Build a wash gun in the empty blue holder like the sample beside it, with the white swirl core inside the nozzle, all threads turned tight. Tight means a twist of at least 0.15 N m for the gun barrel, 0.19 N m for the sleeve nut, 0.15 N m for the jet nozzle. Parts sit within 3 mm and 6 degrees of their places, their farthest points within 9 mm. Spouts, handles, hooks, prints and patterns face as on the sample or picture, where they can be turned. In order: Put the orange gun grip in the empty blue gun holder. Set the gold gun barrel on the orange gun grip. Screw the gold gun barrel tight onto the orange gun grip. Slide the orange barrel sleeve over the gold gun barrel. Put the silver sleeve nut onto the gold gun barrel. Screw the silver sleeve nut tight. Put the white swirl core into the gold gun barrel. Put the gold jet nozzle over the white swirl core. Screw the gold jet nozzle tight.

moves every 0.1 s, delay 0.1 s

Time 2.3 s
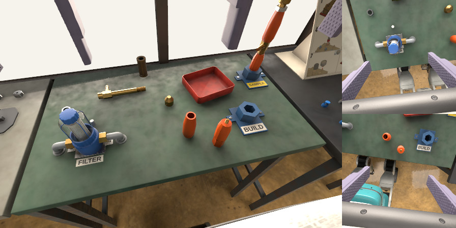C551 R536529299500600500598500522128e603483273 L449544306500600500598500522128e399489251 E488551

hold
R500497500 L500497500
R500491500e500491500 L500491500e500491500
R500483500e500482500 L500483500e500482500
R500477500e500478500 L500477500e500478500
R500474500e499478500 L500474500e501478500
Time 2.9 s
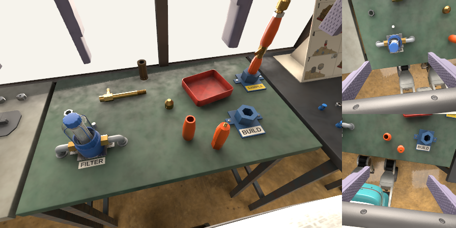C551 R536528299500600500598500522128e603484273 L449543306500600500598500522128e399490251 E488551

R500477500e499479500 L500476500e501479500
R500481500e500480500 L500480500e500480500
R500484500e501481500 L500484500e499481500
R500490500e502485500 L500491500e498485500
hold
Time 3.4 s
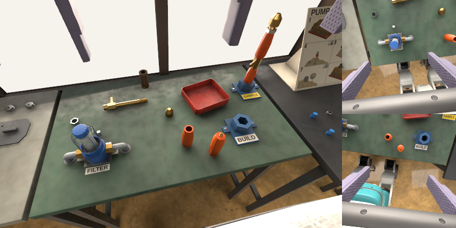C551 R536528299500600500598500522128e603483273 L449543306500600500598500522128e399490251 E488551

hold
hold
hold
hold
B500500497
B501500488
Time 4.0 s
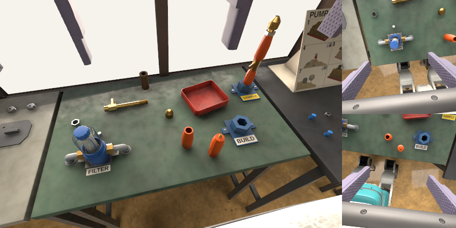C551 R536529299500600500598500522128e603482273 L449544306500600500598500522128e399489251 E488551

B503500476
R501500500 B504500463
L501500501 B505500452
B506500443
R501500500 L501500500 B507499436
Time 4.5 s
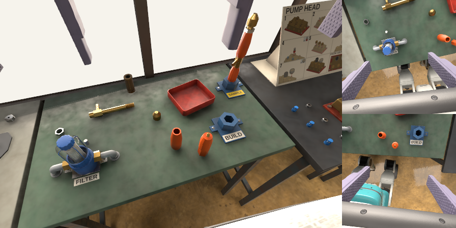C551 R536529299500600500598500522128e604482273 L449544306500600500598500522128e399489251 E488551

B508499430
B508500427
B508500426
B507499427
B507499431
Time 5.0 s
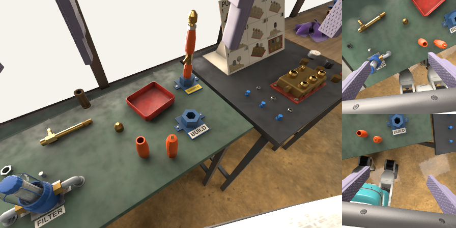C551 R536529299500600500598500522128e604483273 L450544306500600500598500522128e399489252 E488551

B507500437
B506500445
B505500454
B504500465
B502500477
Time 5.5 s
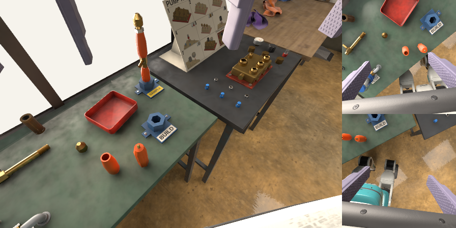C551 R536529299500600500598500522128e604483273 L449544306500600500598500522128e399489252 E488551

B501500490
R499499500 L499499499
hold
R499500500
hold
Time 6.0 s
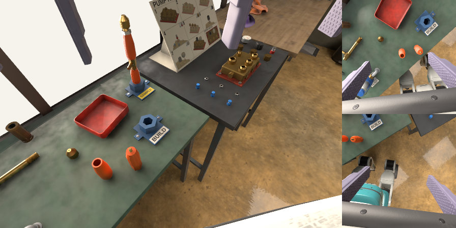C551 R536528299500600500598500522128e603482273 L449544306500600500598500522128e399489251 E488551

hold
hold
E506500
E527499
E556497
E580496
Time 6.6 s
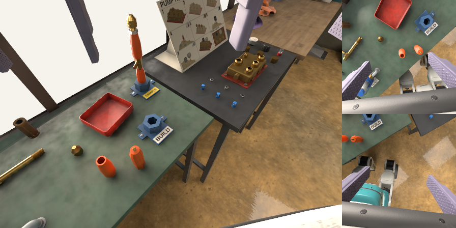C551 R540529297500600500599500516128e606482267 L454544309500600500599500516128e401489258 E491551

E584496
E566497
hold
hold
hold
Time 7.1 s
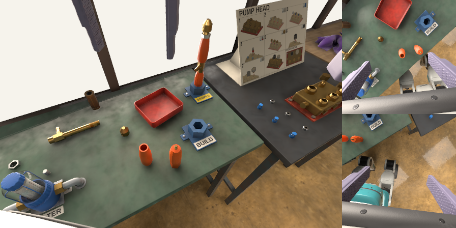C550 R562529279500600500598500481128e613483229 L485544320500600500598500481128e417489291 E511550

hold
hold
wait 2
L504509496500503500460
L508520492500508500460
L512532488500512500460
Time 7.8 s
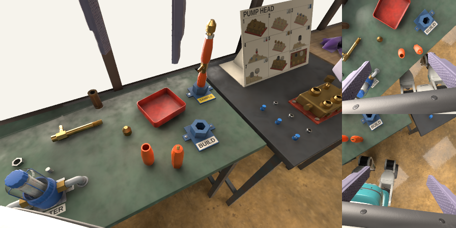C550 R562529279500600500598500480128e613483227 L487547319500600500597500476128e418490292 E512550

L516541485500516500500
L519545483500518500460e509512512
L519546482500518499462e512511512
L519547482500518499500e514514513
L518547482500518500500e518516514
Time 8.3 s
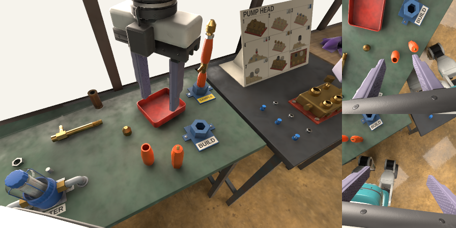C550 R562529279500600500598500480128e613483227 L497570310500600500585500447060e422496298 E512550

L518546483500517500500e520517514
L517542484499516499500e520515512
L513532487499512499500e516513509
L509522492500508500500
L505511496500504500500
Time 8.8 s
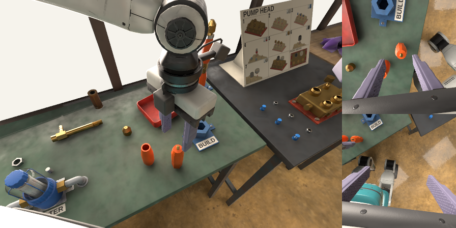C550 R562529279500600500598500480128e613483227 L505592302500600500566500425060e432504305 E512550

hold
L500499500500500499500
hold
L500501500
L500509500
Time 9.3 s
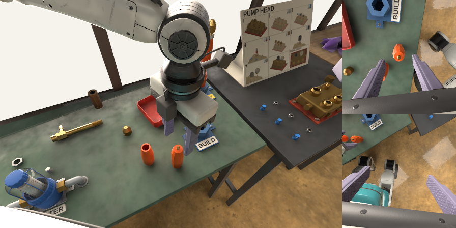C550 R562529279500600500598500480128e613483227 L506594301500600500564500424060e434506306 E512550

L500518500
L500525500
L500530500
L500531500
L500530500e508511504
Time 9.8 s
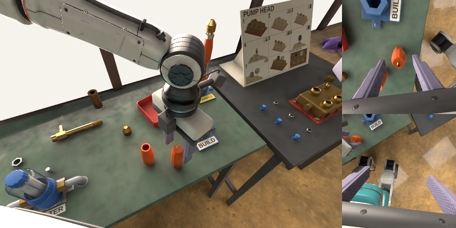C550 R562529279500600500598500480128e613483227 L506606301500600499564500424060e436511308 E512550

L500523500e507508503
L500515500
L500508500
hold
hold
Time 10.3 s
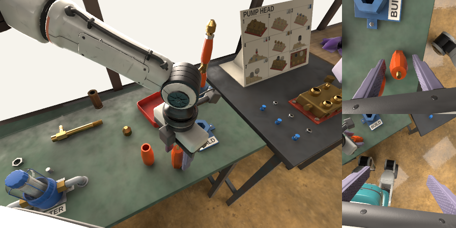C550 R562529279500600500598500480128e613483227 L506616301500600500565499424060e439517310 E512550

L500499500501500500466
hold
hold
hold
hold
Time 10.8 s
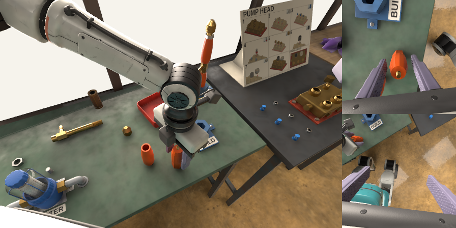C550 R562529279500600500598500480128e613483227 L506616301500600500565500424044e439516310 E512550

hold
hold
L500500500500500500492
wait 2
L500491501
L501480502
L506470508
L511465517
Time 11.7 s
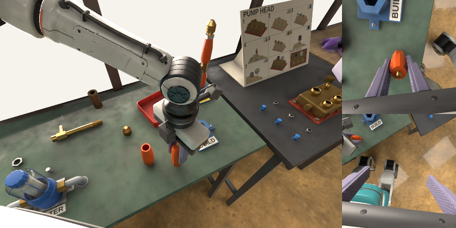C550 R562529279500600500598500480128e613483227 L506612301500600500565500424033e438514309 E512550

L518469526499499500500
L524477534e519497499
L527485538e525501500
L527491540e528507501
L525502538e529513502
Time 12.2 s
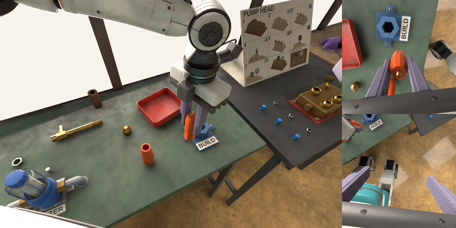C550 R562529279500600500598500480128e613483227 L517597317500600499565499424033e444511308 E512550

L523512533501499500500e528516501
L514517520
L505518508
L501512502
hold
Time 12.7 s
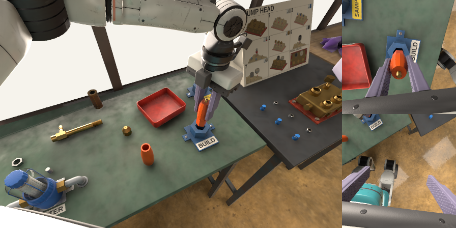C550 R562529279500600500598500480128e613483227 L526602331500600499566500425033e456519309 E512550

L500500500
hold
hold
L500502499
L500504499
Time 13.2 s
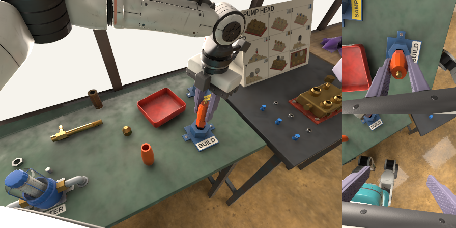C550 R562529279500600500598500480128e613483227 L526603331500600500566500425033e456520309 E512550

L500506499500501500500
L500506500
L500505500
L500505500
L500505500
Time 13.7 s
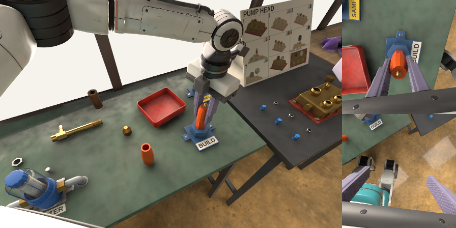C550 R562529279500600500598500480128e613483227 L526606331500600500565500424033e456521310 E512550

L500505500
L500505500
L500505500
L500505500
L500505500
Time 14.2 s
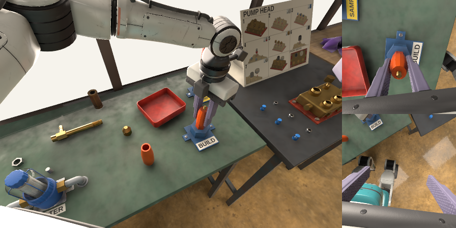C550 R562529279500600500598500480128e613483227 L526610331500600500565500424033e457523310 E512550

L500506500
L500506500
L500505500
L500505500
L500505500
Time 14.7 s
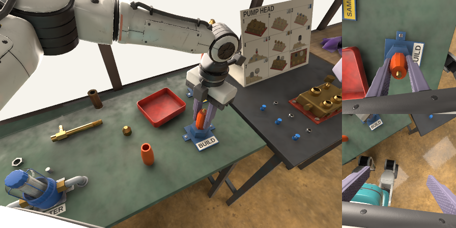C550 R562529279500600500598500480128e613483227 L526613331500600500565500424033e457525310 E512550

L500505500
hold
hold
L500501500500500500515
hold
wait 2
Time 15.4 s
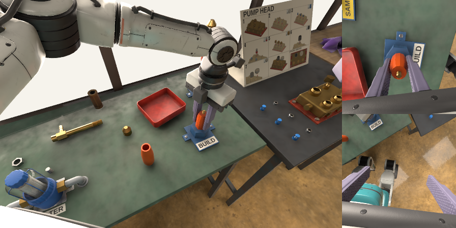C550 R562529279500600500598500480128e613483227 L526614331500600500565500424033e457526311 E512550

hold
hold
hold
hold
hold
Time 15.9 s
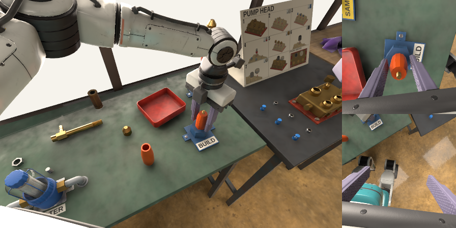C550 R562529279500600500598500480128e613483227 L526614331500600500565500424048e457526311 E512550

L500490500
L500478500e499486498
L500465500e497478496
L499457500500500500494e496478496
L493460499500501500500e490481497
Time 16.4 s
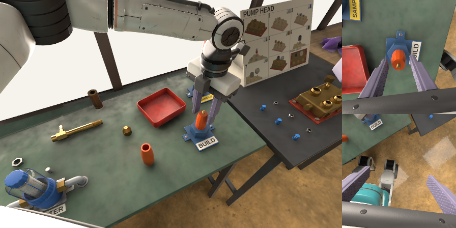C550 R562529279500600500598500480128e613483227 L526603331500600500565500424048e456520310 E512550

L484470498500503500500e483483498
L470485498500504500500e470488500
L457499498500504500500e458494501
L450507498499504500500e453499500
L449509499499504501500e453501497
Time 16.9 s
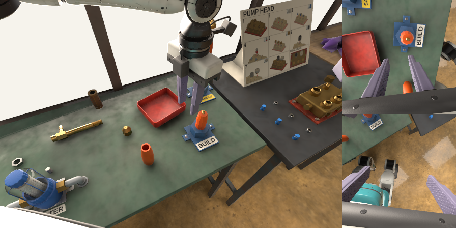C550 R562529279500600500598500480128e613483227 L511593330501600501560500420042e442512309 E512550

L449508500500504501500e454503494
L449507501500503500500e454504491
L448508501499503500500e455505488
L448509501499503501500e457507486
L449510501500502501500e460508484
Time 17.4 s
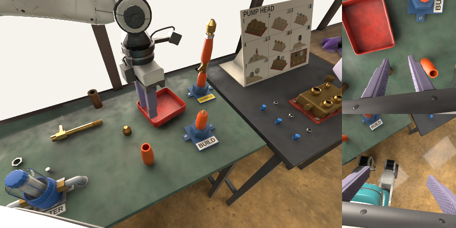C550 R562529279500600500598500480128e613483227 L482597330501600500555500416042e415514304 E512550

L449511502500502501500e460509481
L450512502500502501500e463512480
L450513501500502501500e465513478
L450515501e467513476
L450516501500502500500e471512475
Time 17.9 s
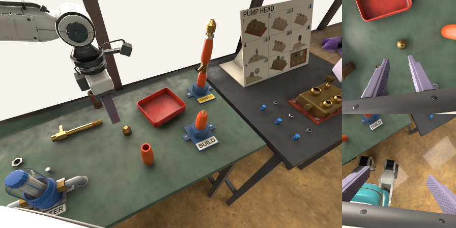C550 R562529279500600500598500480128e613483227 L454604330500600500551500414042e393520293 E512550

L451516501e473513474
L451516501500501501500
L452516501500502501500
L456516500
L466512500
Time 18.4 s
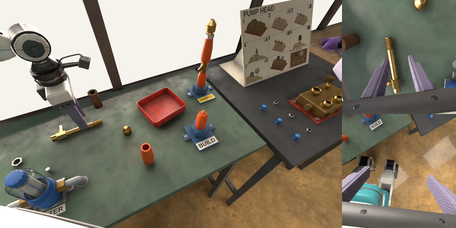C550 R562529279500600500598500480128e613483227 L427613331501600500548500412042e378528278 E512550

L477507501500501501500
L489503501
L497501500
hold
hold
L500506500
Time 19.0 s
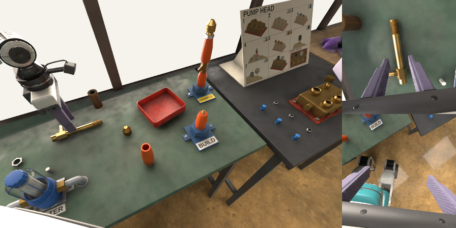C550 R562529279500600500598500480128e613483227 L418616331500600500548500412042e374531272 E512550

L500513499
L500519499
L500521499
L500517500
L500511501
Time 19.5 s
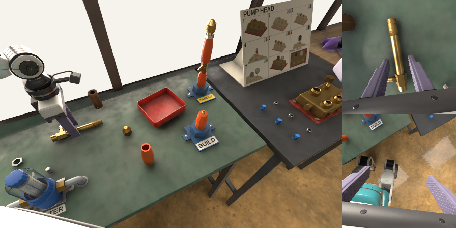C550 R562529279500600500598500480128e613483227 L418625330500600500548500412042e375533274 E512550

L500505500
hold
hold
L500500500500500500460
L500500500500500500460
L500500500500500500460
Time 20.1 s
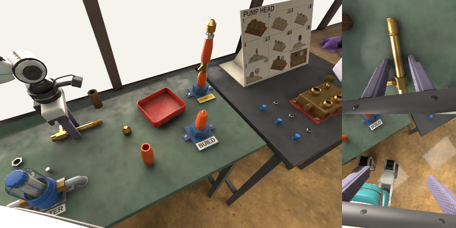C550 R562529279500600500598500480128e613483227 L418627330500600500548500412042e375533274 E512550

L500500500500500500460
hold
hold
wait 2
R499501502500504500460 L501491500500502500500
R497502505500508500460 L502481501500504499500
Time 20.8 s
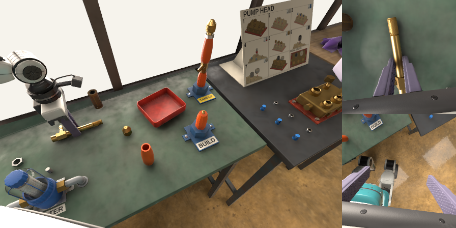C550 R562529279500600500598500479128e613483227 L418626330500600500547500412017e375533274 E512550

R495503507500512500460 L507477502501509497500
R493503509500516500500 L512477502502514495500
R493503509500518500460e490492502 L518481502503516493500
R493504509500519500460e490491501 L522487502503516491500
R493503509501519500460e493495505 L524491501503514489500
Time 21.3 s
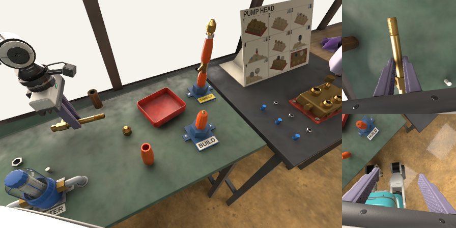C550 R559531283500600500588500452088e609480229 L425615331509600503526500403017e373532271 E512550

R494502509501518500460e497500509 L526492500502513487500
R494502508500518500460e496500508 L526491498501513486500
R494502508500519500500e493496505 L525490497501512486500
R494501507500519500500e492494502 L525489496501511485500
R495501507500518500500 L526487495500510484500
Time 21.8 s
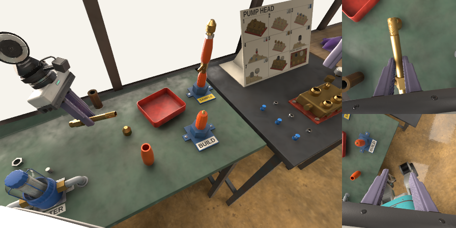C550 R555532288500600500565500424042e605478233 L439611330535594500501500400017e373533270 E512550

R495501506500518500500e496500506 L528485495499509484500
R495500506500519500500e498501507 L529484495498509484500
R496500506500519500500e495498503 L532482495498509484500
R495500506501518500500e492495500 L534482495498508484500
R495499506501518500500e494497502 L536481495497507483500
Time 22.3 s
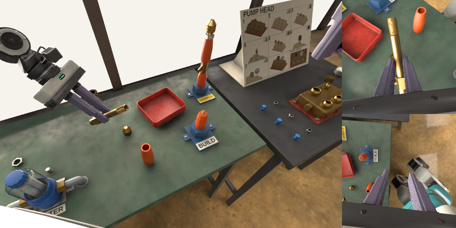C550 R553532291500600500533500406043e602477236 L455602327561579489483500401017e374534272 E512550

R496498506500519501500e497501506 L539480496496506483500
R496499506500519501500e497500506 L542480498496506483500
R496500505500518500500 L545480499495506483500
R495499505500518500500e496498501 L548480500495505483500e518515523
R495499506500519500500e494498504 L550480500495504482500e519525522
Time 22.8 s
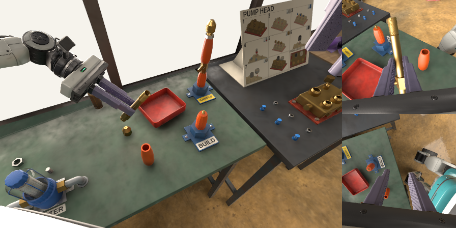C550 R550532294500600500498500400043e599475238 L479591326580554475471500404017e381536283 E512550

R496500506500519500500e495500506 L552480501494504482500e523530522
R496500506500518500500 L553481503494503483500e527534521
R496499506500518500500 L553482503494502484500e531538519
R495499507500519500500 L552481504494502483500e536540517
R494500507500519500500e495501507 L551482505494502484500e540542513
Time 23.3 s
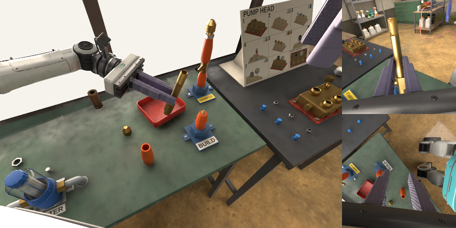C550 R548531298500600500462500407043e595474240 L508581328591522465464500407017e395553295 E512550

R494501508501518500500e497503509 L548484505494501485500e542540509
R495502509500518500500 L537488504494500488500e535532504
R494502508500519500500 L524491502496500492500e525522500
R493503509500519500500 L511495501499499496500
R493503510500518500500e492500508 L503499500
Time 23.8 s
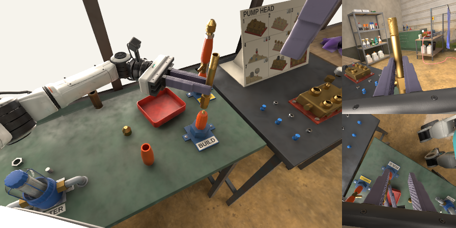C550 R544532303500600500431500427043e590474243 L528574330592497462462500408017e415571300 E512550

R493504511500518500500e494504512 L500500501500500500500
R492505512501519500500e492503510
R492506513501519500500e488500508
R492506513500518500500
R491507514500518500500
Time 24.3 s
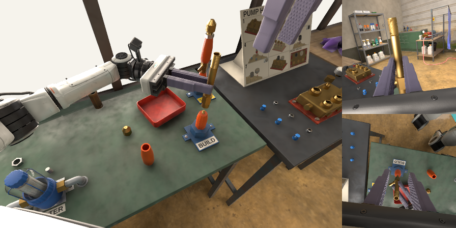C550 R540535309500600500410500456043e585474248 L528574330593497462462500407017e416572300 E512550

R490508514500519500500
R490508515500519500500
R490508516501518500500e490507514
R490510516501518500500e491508515
R490510517500519500500
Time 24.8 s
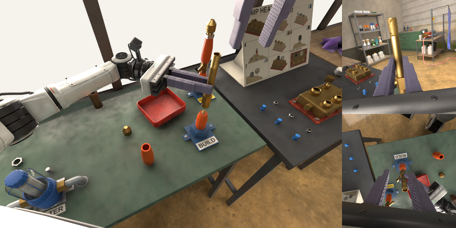C550 R534539318500600500400500491043e577476255 L528574330593498462462500407017e416572300 E512550

R489510518500519500500
R489511518501518500500
R489511517501518500500
R489510516500517500500e489512515
R491508513500513500500e493511513
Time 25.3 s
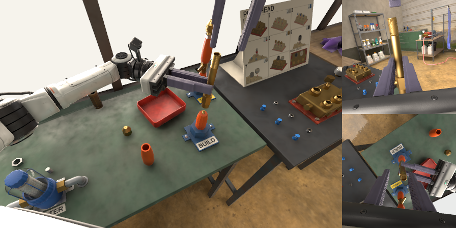C550 R528545327500600500404500527043e568480263 L528574330593498462462500407017e416572300 E512550

R495506509501509500500e494506507
R498503504
L500499499
R500500500500500500500
hold
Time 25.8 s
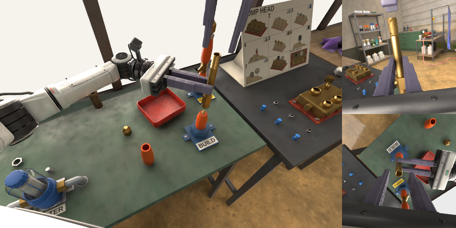C550 R526547331500600500407500538043e566483267 L528574330593498462462500407017e416572300 E512550

hold
R501508501
R501516501
R501522501
R500525500
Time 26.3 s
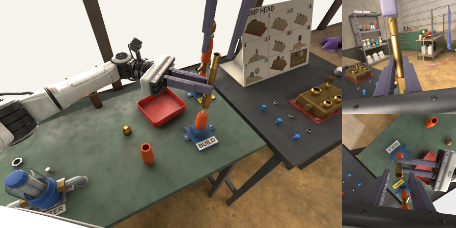C550 R526552331500600500407500538043e566484267 L528574330593498462462500407017e416572300 E512550

R500521499e509508506
R500514500e509508505
R500507500
R500502500
hold
